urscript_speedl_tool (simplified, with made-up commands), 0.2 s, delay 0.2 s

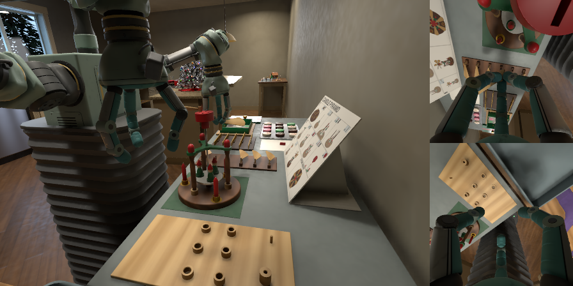R -116 115 332, 1 100 -2, -100 1 -8, 67, tips 0 -42 147, 36 21 146, -37 21 147. L 10 180 756, 9 99 5, -91 10 -41, 3, tips 0 12 147, 7 -3 146, -8 -4 146. Base. Camera 401, -1 33 94, 100 4 0

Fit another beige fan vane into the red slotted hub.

right: speedl(in_tool([0.000, 0.000, 0.000, 0.00, 0.00, 0.00]), a=5)
right: rq_move(132)
right: set_thumb([0.000, 0.000, 0.000])
right: set_index([0.000, 0.000, 0.000])
right: set_middle([0.000, 0.000, 0.000])
left: speedl(in_tool([0.119, -0.002, -0.138, 0.09, 0.21, 1.29]), a=5)
left: rq_move(255)
left: set_thumb([0.000, 0.000, 0.000])
left: set_index([0.000, 0.000, 0.000])
left: set_middle([0.000, 0.000, 0.000])
set_base([0.000, 0.000, 0.00])
